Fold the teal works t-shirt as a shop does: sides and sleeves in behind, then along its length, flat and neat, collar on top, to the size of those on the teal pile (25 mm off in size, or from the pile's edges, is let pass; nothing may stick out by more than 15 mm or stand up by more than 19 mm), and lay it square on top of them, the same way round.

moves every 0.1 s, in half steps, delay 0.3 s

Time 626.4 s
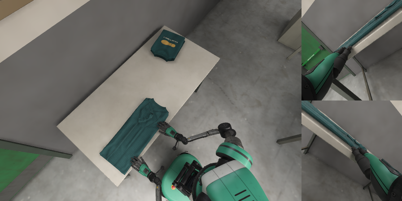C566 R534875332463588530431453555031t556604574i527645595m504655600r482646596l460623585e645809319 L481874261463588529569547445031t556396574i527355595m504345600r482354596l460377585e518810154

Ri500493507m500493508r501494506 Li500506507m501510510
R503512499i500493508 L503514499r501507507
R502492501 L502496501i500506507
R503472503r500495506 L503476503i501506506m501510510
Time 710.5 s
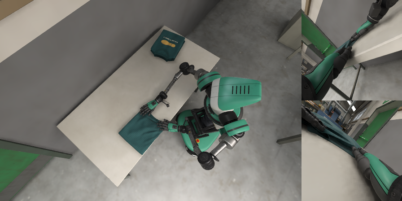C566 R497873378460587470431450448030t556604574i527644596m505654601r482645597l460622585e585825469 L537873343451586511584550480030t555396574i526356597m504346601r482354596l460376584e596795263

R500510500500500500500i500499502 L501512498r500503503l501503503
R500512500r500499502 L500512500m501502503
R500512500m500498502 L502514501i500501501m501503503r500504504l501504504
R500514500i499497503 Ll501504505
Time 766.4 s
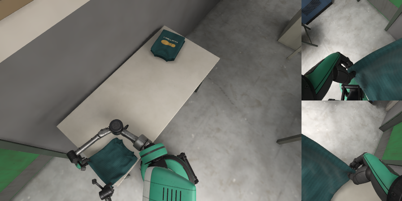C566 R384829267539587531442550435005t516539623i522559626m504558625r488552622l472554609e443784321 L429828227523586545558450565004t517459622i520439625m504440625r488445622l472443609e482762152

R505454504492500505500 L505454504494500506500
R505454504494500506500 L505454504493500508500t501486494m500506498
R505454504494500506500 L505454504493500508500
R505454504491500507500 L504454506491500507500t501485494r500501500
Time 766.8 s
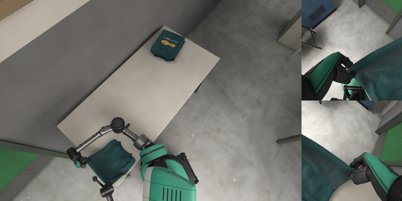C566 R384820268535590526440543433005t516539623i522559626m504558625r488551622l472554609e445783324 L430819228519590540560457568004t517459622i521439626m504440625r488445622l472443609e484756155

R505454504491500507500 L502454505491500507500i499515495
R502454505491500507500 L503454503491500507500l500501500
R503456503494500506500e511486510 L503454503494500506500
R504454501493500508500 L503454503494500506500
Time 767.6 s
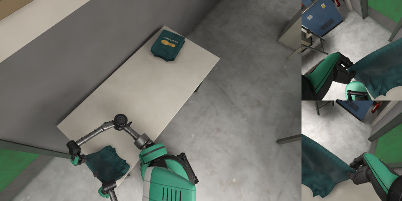C566 R386801269525596516436528428005t516539623i522559626m504558625r488551622l472554609e449779328 L431800229510595529564471572004t517458622i521439626m503440625r488446622l472444609e488746160

R501458498491500507500i498485495 L503460499491500507500
R499458497491500507500 L499460497493500508500
R499460497491500507500 L499460497493500508500
R499460497490500509500t502520492i500484494l500499500 L499460497490500509500
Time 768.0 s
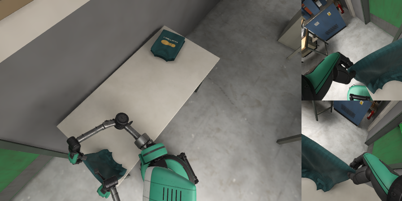C566 R386792269520598509435520427005t516539623i522559626m504558625r488551622l472554609e450777329 L431791229504597523565480573004t517458622i521439626m503440625r488446622l472444609e490741164

R499462497492500510500 L499460497490500509500
R499464497493500508500 L499464497491500507500
R498466495491500507500 L498466495491500507500
R496468494491500507500 L496468494491500507500e514484514
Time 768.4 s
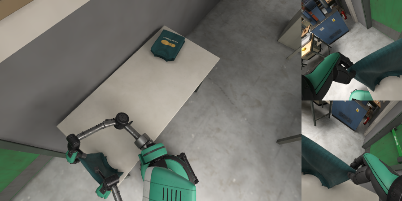C566 R385784268514599502434511426004t515539623i521559626m504558626r488551622l472553609e451776329 L431783229498599516566489574004t517458622i521439626m503440625r488446622l472444609e493737166

R496470494493500508500 L496468494493500508500e515484512
R496472492494498506500 L496470494493500508500
R495472492494500506500 L495474490494500506500
R493474489492500505500 L493476489494500506500
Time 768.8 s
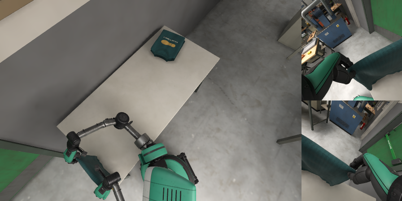C566 R384777267508600497433503425004t515539623i522559626m504558626r488551622l472553609e450775328 L430776227493599510566497575004t517458622i521439626m503440625r488446622l472444609e495734169

R491478488492500505500 L491478488494498506500
R491480488494500506500 L491478488494500506500
R491480488495500507500 L491480488494500506500
R493482489494500504500 L491482488494500504500
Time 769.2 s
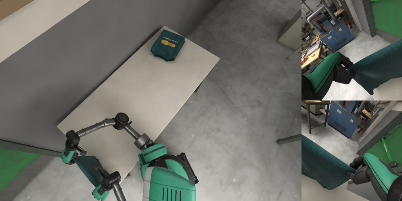C566 R382771265504600491434496425004t515539623i522559626m504558626r488551622l472553609e449774327 L428771225488599506566504575004t517458622i521438626m503440625r488446622l472444609e497733170

R493486489494500504500 L493486489494500504500
R496490494 L496490494
hold
hold
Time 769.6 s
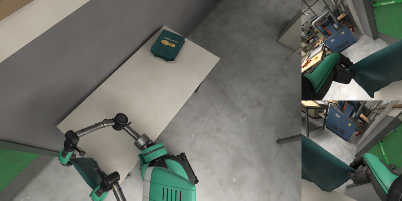C566 R380768263501599487434491425004t515539623i522559626m504558626r488551622l472553609e448774326 L426767223485599501566509575004t517458622i521438626m503440625r488446622l472444609e498732170

hold
hold
hold
hold
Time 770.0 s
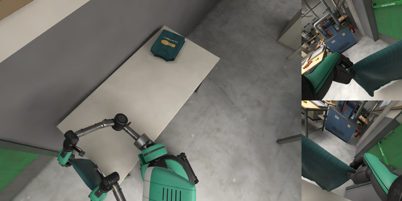C566 R380767262500599486434489426004t515540623i522559626m504558626r488551622l472553609e448773326 L425766222484599500566511574004t517458622i521438626m503440625r488446622l472444609e498732170

hold
hold
hold
hold
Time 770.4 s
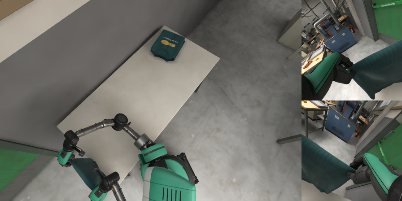C566 R380767262500599486434489426004t515540623i522559626m504558626r488551622l472553609e448774326 L426766222484599500566511574004t517458622i521438626m503440625r488446622l472444609e498732170

hold
hold
hold
hold
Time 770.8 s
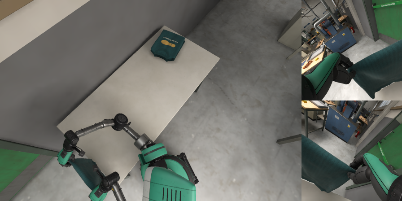C566 R380767262500599486434490426004t515540623i522559626m504558626r488551622l472553609e448774326 L426766222484599500566511574004t517458622i521438626m503440625r488446622l472444609e498732170

hold
hold
hold
hold
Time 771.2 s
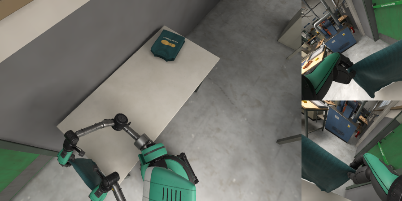C566 R380767262500599486434490426004t515540623i522559626m504558626r488551622l472553609e448774326 L426766222484599500566511574004t517458622i521438626m503440625r488446622l472444609e498732170

hold
B499500500
B496499501
B491497501
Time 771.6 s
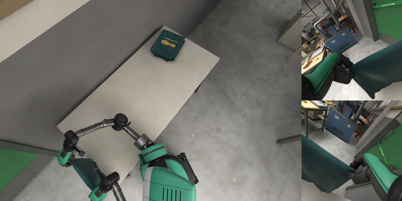C566 R380767262500599486434490426004t515540623i522559626m504558626r488551622l472553609e448774326 L426766222484599500566511574004t517458622i521438626m503440625r488446622l472444609e498732170

B486495502
B481494503
R503496503 B476493504
B472492504
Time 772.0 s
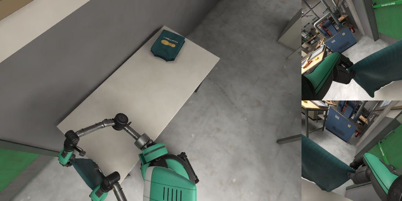C566 R382767263500599487434490425004t515539623i522559626m504558626r488551622l472553609e450774328 L428766224484599500566511575004t517458622i521438626m503440625r488446622l472444609e501732173

B468491505
B464489506
B460488507
B456487507
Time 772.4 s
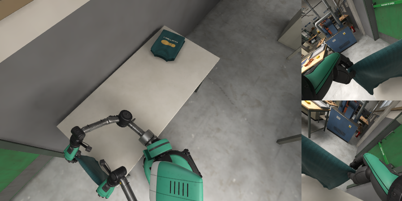C566 R391767269500599487435490424004t515539623i522559626m504558626r488551622l472553609e458773334 L437766230484599500565511576004t517458622i521438626m503440625r488446622l472444609e511732180

L504498501 B452486507
B448484508
R504498501 L504498501 B445483509
Rt502520492 Lm501506497 B442482509
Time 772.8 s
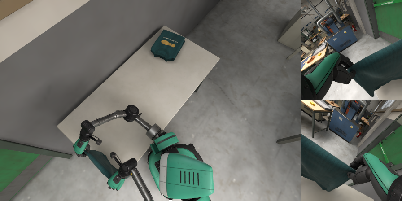C566 R405767278500599487437490423004t515539623i522559626m504558626r488551622l472553609e471773345 L452766240484599500563511577004t517458622i521438626m503440625r488446622l472444609e526732191

B440482509
Rm501492497 B438481510
B436480511
Rr500499500 B433480511
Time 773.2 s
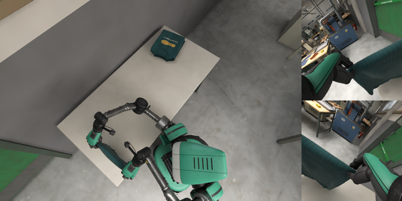C566 R423767292500599486439490422004t516540623i522559626m504558626r488551622l472553609e487773360 L471766255484599499561511578004t517458622i521438626m504440625r488446622l472444609e547732208

B431479511
B430479511
Lt501485494 B430478511
B430479511
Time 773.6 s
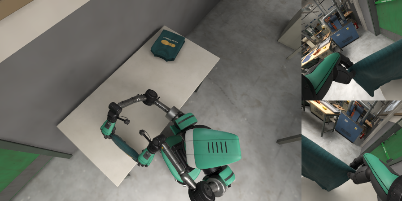C566 R444767307501599487441490420004t516540623i522559626m504558626r488550622l472553609e506774377 L493766272484599499559511580004t517458622i521438626m504440625r488446622l472444609e570732227

B429478511
B429478511
B429478511
Lr500501500 B430479511
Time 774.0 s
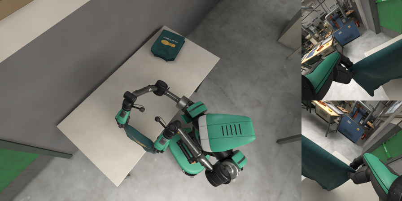C566 R465767324501599487444490418004t516540623i522559626m504558626r488550622l472553609e525773396 L516766291484599498556511582003t517458622i521438626m504440625r488446622l472444609e594732248

B431479511
B433480511
B435480511
B437481510
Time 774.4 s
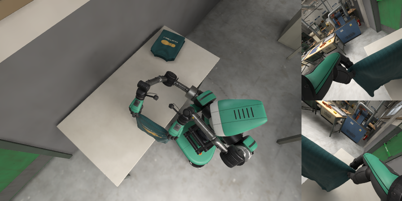C566 R486767342502599486447489416004t516539623i522559626m504558626r488550622l472553609e543773416 L538766311484599497553511584003t517458622i521438626m504440625r488447622l472444609e617732271

B438481510
B441482509
B444483509
B447484508
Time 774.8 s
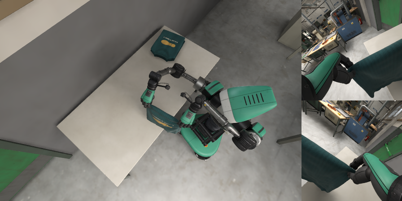C566 R504767359502599487449489414004t516539623i522559626m504558626r488550622l472553609e559774434 L557766329484599497551511586003t516458622i521438626m504440625r488447622l472444609e638732291

B450485508
B454486507
B458487507
B462488506
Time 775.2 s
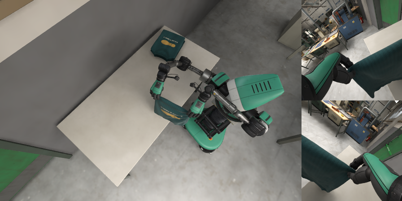C566 R519767374502599487452489413004t516539623i522559626m504558626r488550622l472553609e572774451 L573766345484599497548511587003t516458622i521438626m504440625r488447622l472444609e654732309

B466490506
B470492505
B475493504
Rm500492496 B480494503
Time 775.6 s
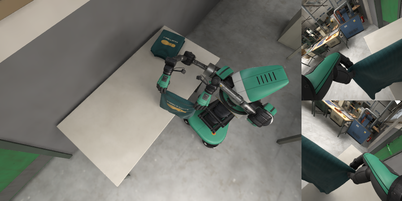C566 R530767385503599487453489412004t516539623i522559626m504558626r488550622l472553609e581774462 L584766357484599496547511588003t516458622i521438626m504440625r488447622l472444609e666732323

B484495502
B488496502
B493498501
hold
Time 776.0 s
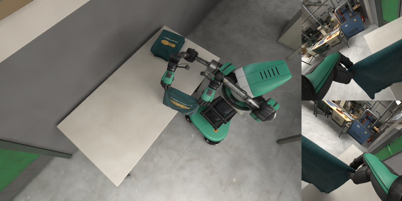C566 R536767391503599487454489412004t516539623i522559626m504558626r488550622l472553609e586774469 L590766363484599496546511588003t516458622i521438626m504440625r488447622l472444609e672732330

hold
hold
hold
hold
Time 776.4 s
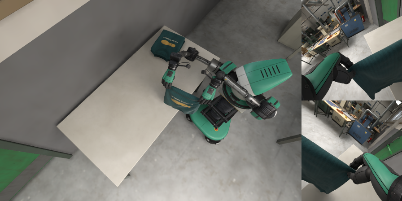C566 R537767392503599487454489412004t516539623i522559626m504558626r488550622l472553609e587774470 L591766364484599496546511588003t516458622i521438626m504440625r488447622l472444609e674732332

hold
hold
hold
hold
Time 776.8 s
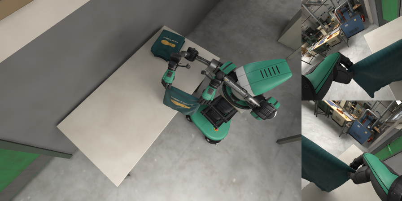C566 R537767392503599487454489412004t516539623i522559626m504558626r488550622l472553609e587773470 L591766364484599496546511588003t516458622i521438626m504440625r488447622l472444609e674732331

hold
hold
hold
hold
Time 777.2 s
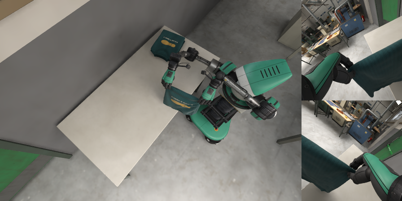C566 R537767391503599487454490412004t516539623i522559626m504558626r488550622l472553609e587773470 L591766364484599496546511588003t516458622i521438626m504440625r488447622l472444609e674732331

hold
hold
hold
hold
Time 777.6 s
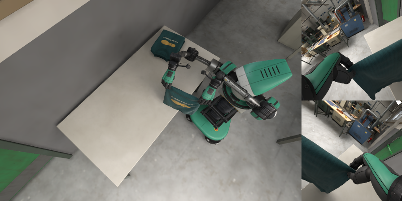C566 R537767391503599487454489412004t516539623i522559626m504558626r488550622l472553609e587773470 L591766364484599496546511588003t516458622i521438626m504440625r488447622l472444609e674732331

hold
hold
hold
hold
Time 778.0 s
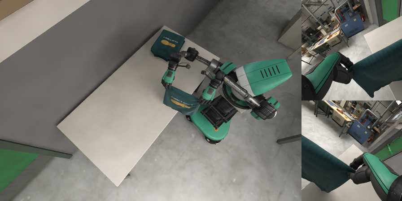C566 R537767392503599487454489412004t516539623i522559626m504558626r488550622l472553609e587773470 L591766364484599496546511588003t516458622i521438626m504440625r488447622l472444609e674732331

hold
hold
hold
B497500500
B491499500
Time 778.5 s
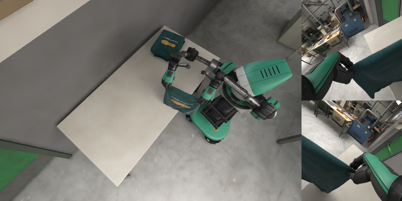C566 R537767392503599487454489412004t516539623i522559626m504558626r488550622l472553609e587773470 L591766364484599496546511588003t516458622i521438626m504440625r488447622l472444609e674732331

B483497500
B475496500
B468496500
B461495501
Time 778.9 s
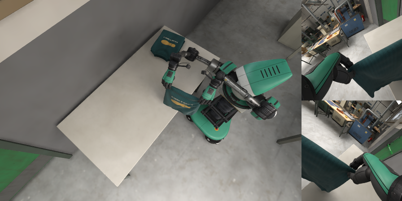C566 R539767393503599487454490412004t516539623i522559626m504558626r488550622l472553609e590774472 L593767366484599496546510588003t516458622i521438626m504440625r488447622l472444609e676732334

B455494501
B450493501
B445493500
B440492500
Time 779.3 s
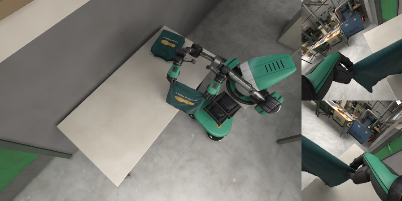C566 R550767405503599487454490412004t516539623i522559626m504558626r488550622l472553609e601773484 L604766377484599496546511588003t516458622i521438626m504440625r488447622l472444609e687732345

B435491501
B432490501
B430490501
B428491500
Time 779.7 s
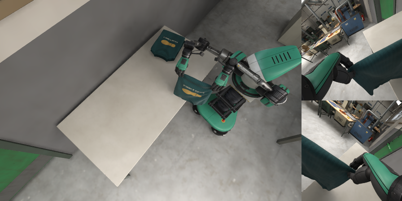C566 R568767423503599487455490412004t516539623i522559626m504558626r488550622l472553609e619773501 L622766395484599496545511588003t516458622i521438626m504440625r488447622l472444609e705732363

B427491501
B427490501
B428490501
B428490500
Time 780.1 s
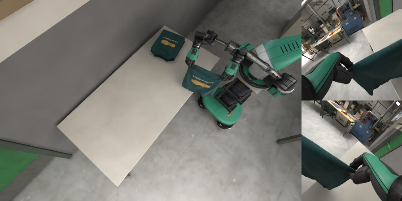C566 R590767444503599487455490411004t516539623i522559626m504558626r488550622l472553609e640774523 L644766417484599496545511589003t516458622i521438626m504440625r488447622l472444609e727732385

B430491500
B433491501
B437491501
B442492501
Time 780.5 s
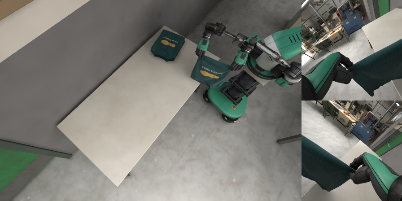C566 R611767466503599487455489411004t516539623i522559626m504558626r488550622l472553609e661774545 L666766439484599496545511589003t516458622i521438626m504440625r488447622l472444609e749732407

B447493501
B452494500
B457494500
B464495500
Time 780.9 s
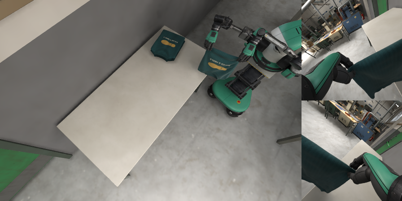C566 R631767486503599487455489411004t516539623i522559626m504558626r488550622l472553609e679774563 L685766459484599496545511589003t516458622i521438626m504440625r488447622l472444609e767732425

B471496501
B478497500
B485498500
B493499500
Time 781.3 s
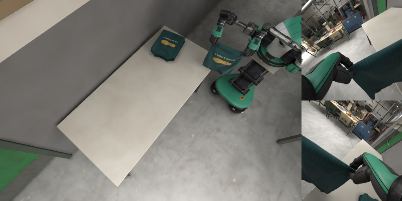C566 R641766496503599486455489411004t516539623i522559626m504558626r488550622l472553609e690773574 L695766469484599496545511589003t516458622i521438626m504440625r488447622l472444609e778732437

hold
hold
hold
hold
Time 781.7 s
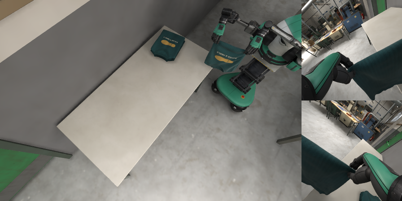C566 R643767498503599487455489411004t516539623i522559626m504558626r488550622l472553609e693774577 L698766472484599496545511589003t516458622i521438626m504440625r488447622l472444609e781732439

hold
hold
hold
hold
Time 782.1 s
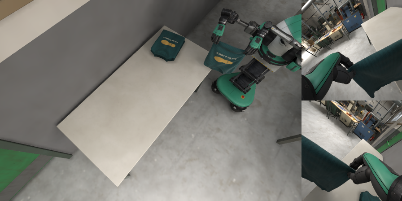C566 R643767498503599487455489411004t516539624i522559626m504558626r488550622l472553609e693773577 L697766471484599496545511589003t516458622i521438626m504440625r488447622l472444609e780732439

R500500500
hold
hold
hold
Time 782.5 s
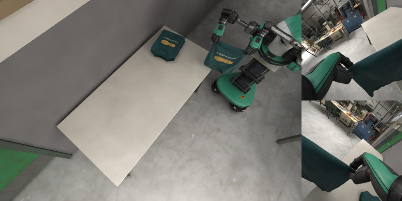C566 R643767498503599487455490411004t516539624i522559626m504558626r488550622l472553609e693774577 L697766471484599496545511589003t516458622i521438626m504440625r488447622l472444609e780732439

hold
hold
hold
hold
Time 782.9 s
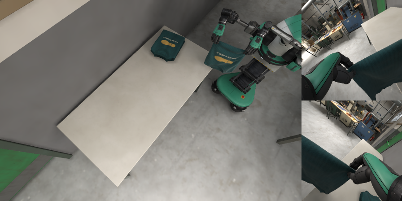C566 R643767498503599487455489411004t516539624i522559626m504558626r488550622l472553609e693774577 L697766471484599496545511589003t516458622i521438626m504440625r488447622l472444609e780732439

hold
hold
hold
hold
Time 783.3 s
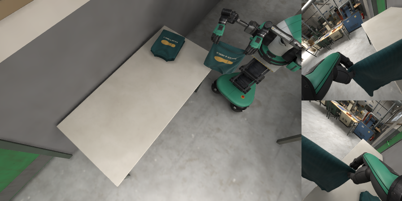C566 R643767498503599487455489411004t516539624i522559626m504558626r488550622l472553609e693774577 L697766471484599496545511589003t516458622i521438626m504440625r488447622l472444609e780732439

hold
hold
hold
hold
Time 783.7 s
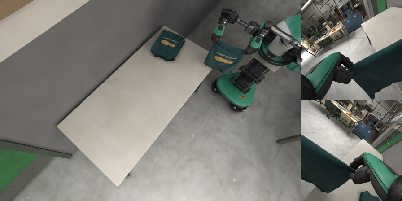C566 R643767498503599487455489411004t516539624i522559626m504558626r488550622l472553609e693774577 L697766471484599496545511589003t516458622i521438626m504440625r488447622l472444609e780732439

hold
hold
hold
hold
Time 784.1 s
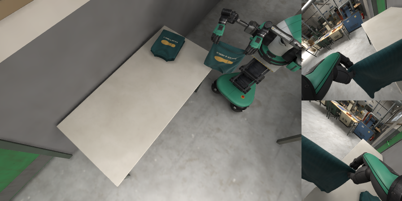C566 R643767498503599487455489411004t516539624i522559626m504558626r488550622l472553609e693774577 L697766471484599496545511589003t516458622i521438626m504440625r488447622l472444609e780732439

hold
B499497500
B497491500
B495484499
B492478499
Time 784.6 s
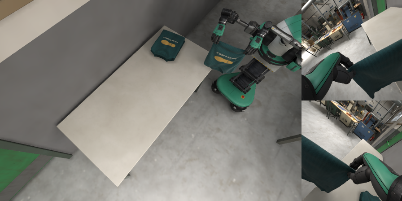C566 R643767498503599487455490411004t516539624i522559626m504558626r488550622l472553609e693774577 L697766471484599496545511589003t516458622i521438626m504440625r488447622l472444609e780732440

B490472498
B488467498
B487463498
B485459498
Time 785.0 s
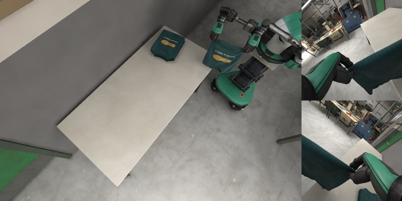C566 R639767509503599487455490411004t516539624i522559626m504558626r488550622l472553609e690774586 L694766482484599496545511589003t516458622i521438626m504440625r488447622l472444609e777732449

B484456498
B484454498
B484453498
B483452498
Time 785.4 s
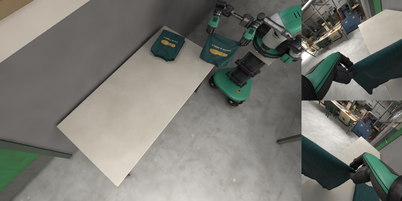C566 R634767525503599487454490412004t516539624i522559626m504558626r488550622l472553609e685774604 L688766498484599496546511588003t516458622i521438626m504440625r488447622l472444609e771732466

B483453498
B483455497
B484457497
B486460498
